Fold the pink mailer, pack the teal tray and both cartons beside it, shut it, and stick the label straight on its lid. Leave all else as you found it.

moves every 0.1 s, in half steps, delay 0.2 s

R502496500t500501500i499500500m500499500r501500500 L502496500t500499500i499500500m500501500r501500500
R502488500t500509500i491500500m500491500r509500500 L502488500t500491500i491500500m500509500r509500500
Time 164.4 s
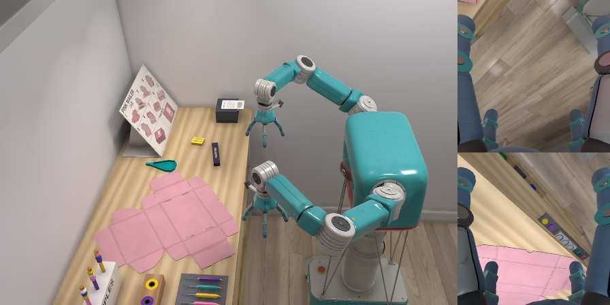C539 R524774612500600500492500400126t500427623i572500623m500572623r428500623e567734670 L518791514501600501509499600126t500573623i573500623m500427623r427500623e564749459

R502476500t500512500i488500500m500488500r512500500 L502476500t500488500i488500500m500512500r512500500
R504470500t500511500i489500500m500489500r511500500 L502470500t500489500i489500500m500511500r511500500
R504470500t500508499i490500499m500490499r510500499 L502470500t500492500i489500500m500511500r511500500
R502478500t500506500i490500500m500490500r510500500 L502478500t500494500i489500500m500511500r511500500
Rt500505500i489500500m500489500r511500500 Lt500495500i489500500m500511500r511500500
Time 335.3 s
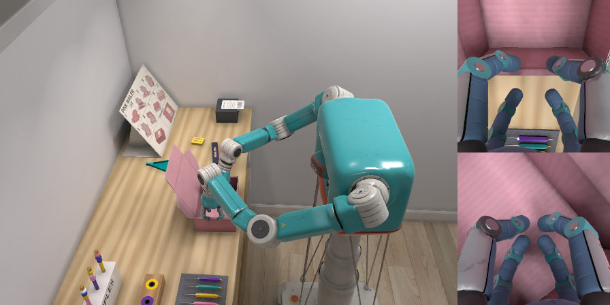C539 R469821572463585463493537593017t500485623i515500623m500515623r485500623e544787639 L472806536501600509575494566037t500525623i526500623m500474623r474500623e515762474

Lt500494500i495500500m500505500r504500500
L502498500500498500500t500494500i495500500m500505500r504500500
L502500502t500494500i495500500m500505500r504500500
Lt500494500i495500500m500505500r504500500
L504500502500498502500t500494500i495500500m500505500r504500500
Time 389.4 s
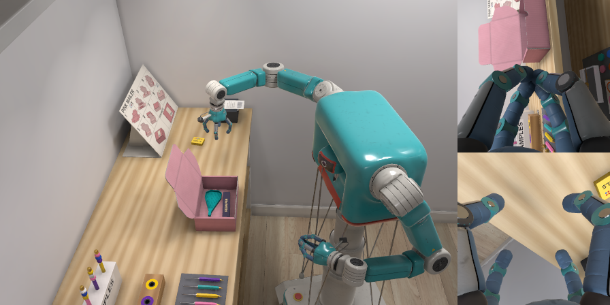C539 R475791645497600504513496599076t500455623i544500623m500544623r456500623e539743680 L549803495434518573565563542000t500505623i509500624m500494623r491500623e652804477

R539540574498528498500
R538550566498524498500
R535552558498522498500
R530546547498520500500
R522534534500514500500
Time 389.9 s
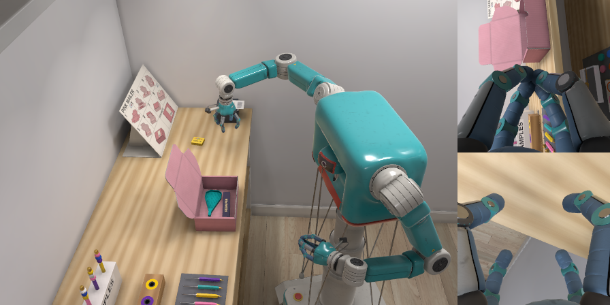C539 R485800667499600501540499592076t500455623i544500623m500544623r456500623e554739689 L549803495434518573565564542000t500505623i509500624m500494623r491500623e652804477

R512516517500506500500
R502502504500502500500
R500498500
hold
B500500502
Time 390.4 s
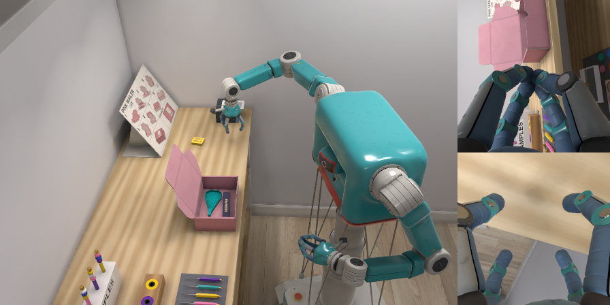C539 R490808674499600501550500587076t500455623i544500623m500544623r456500623e559738691 L549803495434519573565564542000t500505623i509500624m500494623r491500623e652804477

B500500513
B500500531
R498498496 B500500548
L500498498i494500496 B500501559
B500501562
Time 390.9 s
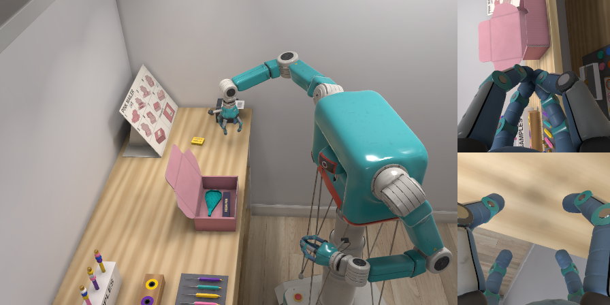C539 R486808670499600501547500588076t500455623i544500623m500544623r456500623e554738689 L551803493432518571563564544000t500505623i509500624m500494623r491500623e654804479

R500498500 L502498500i494500497 B500502557
B500503546
L500498500 B500504529
R502498502
R502498504 L498498502
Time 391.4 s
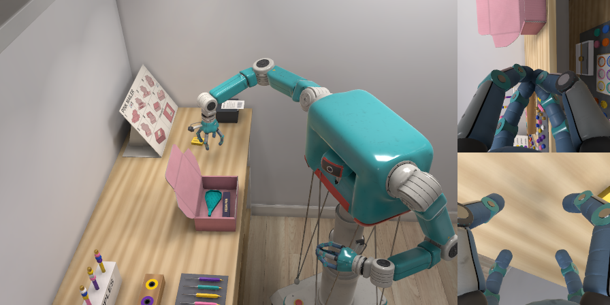C539 R464808645499600501529500596076t500455623i544500623m500544623r456500623e527739677 L563803484419519556553563556000t500505623i509500624m500494623r491500623e667804490

hold
R502496502
hold
hold
hold
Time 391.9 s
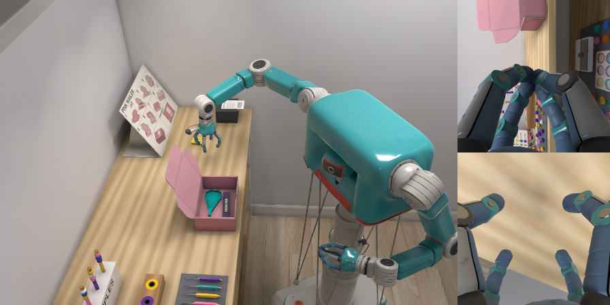C539 R462808642499600501527500596076t500455623i544500623m500544623r456500623e525739676 L564803484418518554552564557000t500505623i509500624m500494623r491500623e668804492

hold
hold
R487498528 B500500500
R473498558
R465498577
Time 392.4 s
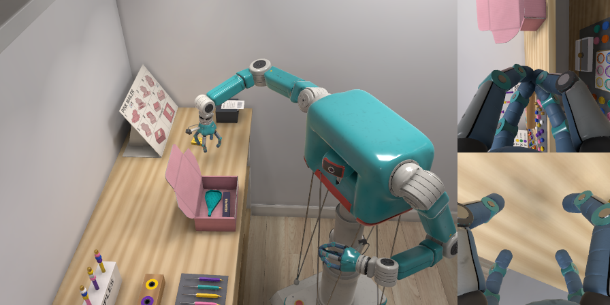C539 R462808642499600500527500596076t500455623i544500623m500544623r456500623e525738676 L564803484418518554552564557000t500505623i509500624m500494623r491500623e669804492

R458498584
R456500586
R460498585500500500500
R466498574
R475498557500500500500
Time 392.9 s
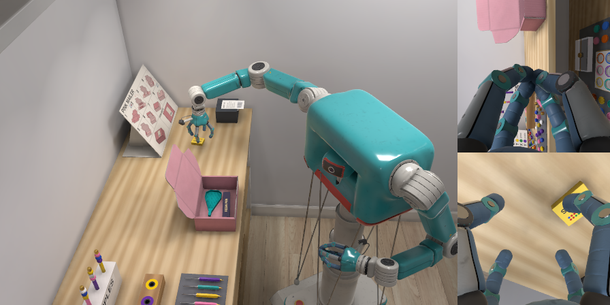C539 R452809663500600500527500596076t500455623i544500623m500544623r456500623e523741674 L564803484418519554552563557000t500505623i509500624m500494623r491500623e669804492

R486498532
Li493500497
hold
hold
R504530502
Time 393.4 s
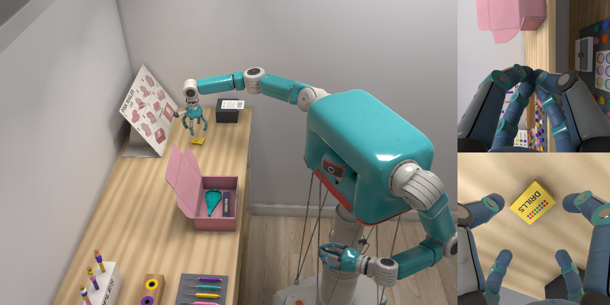C539 R446809675500600500526500596076t500455623i544500623m500544623r456500623e518744670 L564803484418519554552564557000t500505623i509500624m500494623r491500623e669804492

R508560503500498500500
R508564503
R506556501
R502550500
R500542500
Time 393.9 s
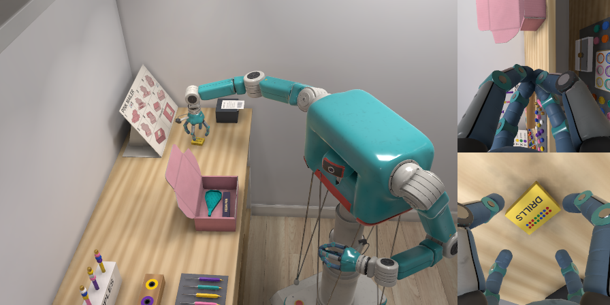C539 R447819676500600500526500597076t500455623i544500623m500544623r456500623e518749669 L564803484418519554552564557000t500505623i509500624m500494623r491500623e669804492

R500522500
hold
hold
hold
hold
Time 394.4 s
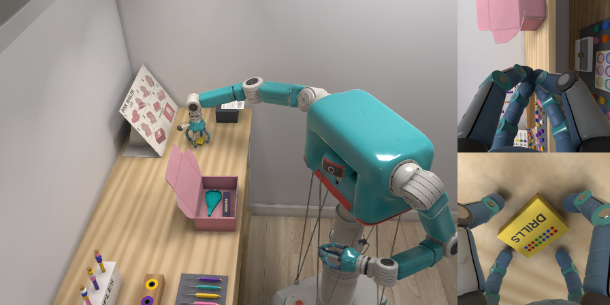C539 R448828675500600500526500597076t500455623i544500623m500544623r456500623e517755666 L564803484418519554552564557000t500505623i509500624m500494623r491500623e669804492

R500500502
R500504502
R500506500
R502508498
R500498500
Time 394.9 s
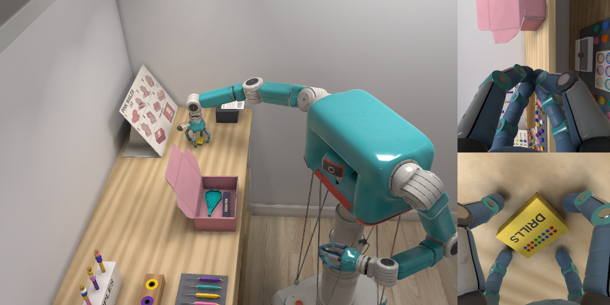C539 R448828676500600500526500597076t500455623i544500623m500544623r456500623e517755666 L564803484418518554552564557000t500505623i509500624m500494623r491500623e669804492

Ri501500500
R500498500
hold
hold
hold
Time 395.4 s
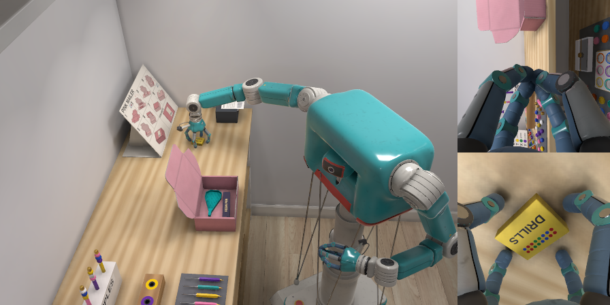C539 R448829676500600500526500597076t500455623i545500623m500545623r456500623e517755666 L564803484418519554552564557000t500505623i509500624m500494623r491500623e669804492

R502496500
R502494500
hold
hold
hold
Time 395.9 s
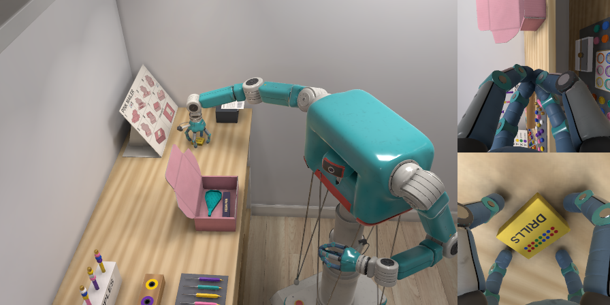C539 R448828676500600500526500597076t500455623i545500623m500545623r456500623e517755666 L564803484418518554552564557000t500505623i509500624m500494623r491500623e669804492

Rt500505500i495500500m500495500r505500500
hold
Rt500505500i495500500m500495500r505500500
Rt500505500i495500500m500495500r505500500
Rt500505500i495500500m500495500r505500500
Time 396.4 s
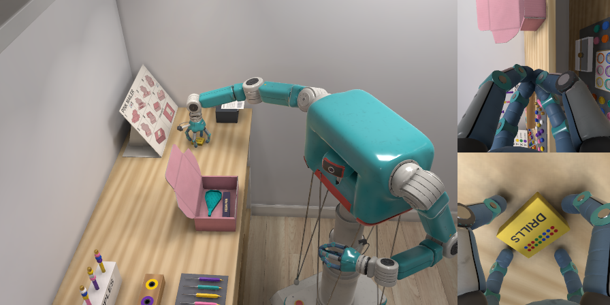C539 R448828676500600500526500597070t500459623i542500623m500542623r459500623e517755666 L564803484418518554552564557000t500505623i509500624m500494623r491500623e669804492

Rt500505500i495500500m500495500r505500500
Rt500506500i495500500m500495500r505500500
Rt500505500i495500500m500495500r505500500
Rt500506500i495500500m500495500r505500500
Rt500506500i499500500m500495500r500500501
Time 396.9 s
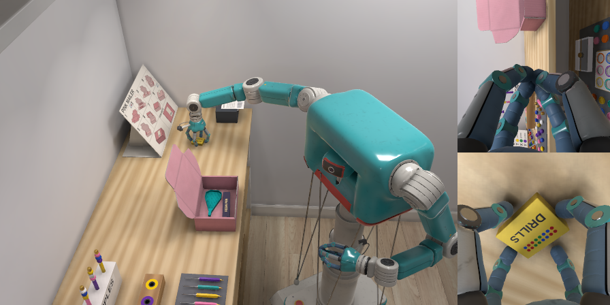C539 R448828676500600500526500597056t500466623i535500623m500535623r465500623e517755666 L564803484418518554552564557000t500505623i509500624m500494623r491500623e669804492

Rt500500499m500495500r499500500
Rm500495500
Rt500498500m500495500
Rm500495500r501500500
Rm500494500
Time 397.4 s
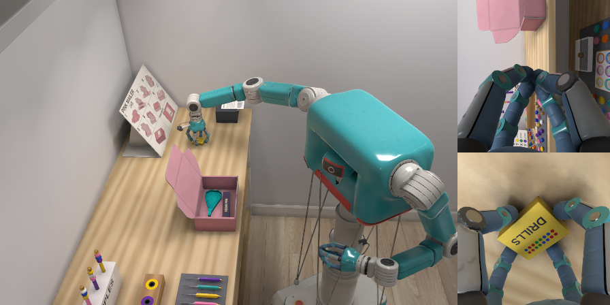C539 R448828676500600500526500597045t500470623i534500623m500528623r466500624e517755666 L564803484418519554552564557000t500505623i509500624m500494623r491500623e669804492

Rm500494500
Rt500504499i495500499m500496498r505500499
Rt500508498i490500497m500492496r510500497
Rt500511497i485500496m500487494r515500496
Rr514500496
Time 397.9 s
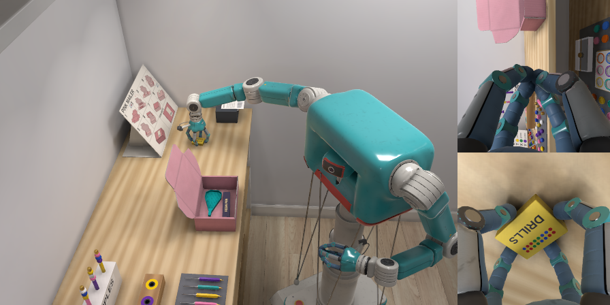C539 R448828676500600500526500597041t500469624i533500623m500523624r466500624e517755666 L564803484418518554552564557000t500505623i509500624m500494623r491500623e669804492

Rt500510497
hold
hold
hold
hold
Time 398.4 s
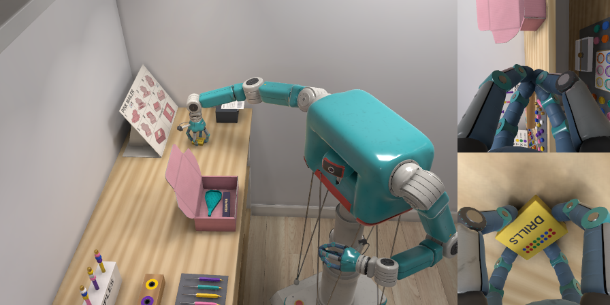C539 R448828676500600500526500597039t500470623i532500623m500523623r467500623e517755666 L564803484418519554552564557000t500505623i509500624m500494623r491500623e669804492

hold
hold
hold
hold
hold
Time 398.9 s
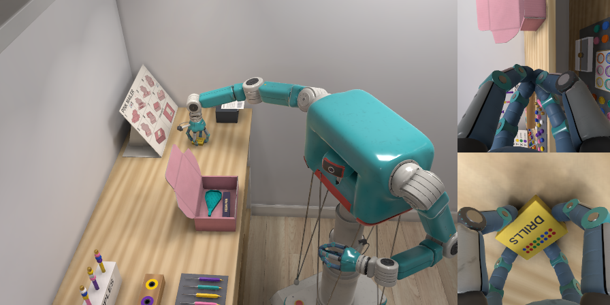C539 R448828676500600500526500597039t500470623i532500623m500523623r467500623e517755666 L564803484418518554552564557000t500505623i509500624m500494623r491500623e669804492

R500474500
R502450498
R505442491500498500500
R510446479500494500500
R518456450498488500500
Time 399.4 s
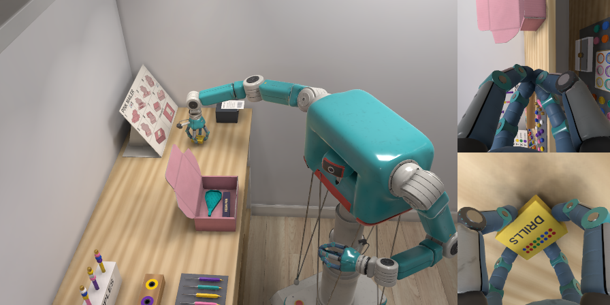C539 R448823675500600500526500597039t500470623i532500623m500523623r467500623e518752668 L564803484418519554552564557000t500505623i509500624m500494623r491500623e669804492

R529466422496484500500
R536468411496480502500
R538468409496478502500
R537470407496480502500
R533470407494480503500
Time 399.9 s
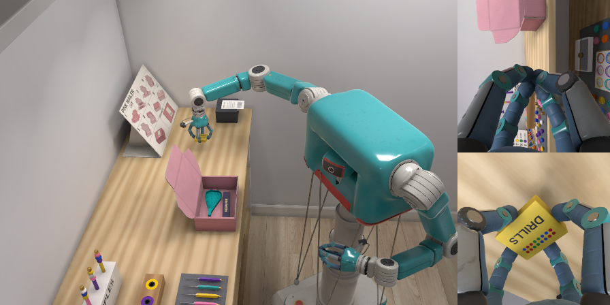C539 R454812660499600498513502599039t500470623i532500623m500523623r467500623e524744675 L564803484418518554552564557000t500505623i509500624m500494623r491500623e669804492

R534470409494478501500e498482500
R536472409496480500500
R535470407496480502500
R534472409496480502500
R529474408496478500500
